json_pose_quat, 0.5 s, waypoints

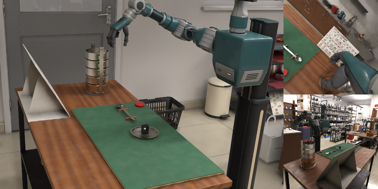R 415 -475 302, 1 -1 -100, 99 14 1, 60, tips 15 9 125, 24 84 125, 7 84 125, -10 40 66, -21 39 60. Base. Camera 1129 1318 737, -41 -85 -34, -91 41 5
{"arm": {"position": [0.415, -0.475, 0.302], "rotation": [0.006, 0.654, 0.756, -0.002], "gripper": 0.060, "thumb": [0.015, 0.009, 0.125], "index": [0.024, 0.084, 0.125], "middle": [0.007, 0.084, 0.125], "ring": [-0.010, 0.040, 0.066], "little": [-0.021, 0.039, 0.060]}, "base": [0.000, 0.000, 0.000]}

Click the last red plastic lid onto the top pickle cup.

{"arm": {"position": [0.359, -0.350, 0.159], "rotation": [0.001, 0.557, 0.831, -0.003], "gripper": 0.061, "ring": [-0.010, 0.040, 0.065], "little": [-0.021, 0.039, 0.059]}}
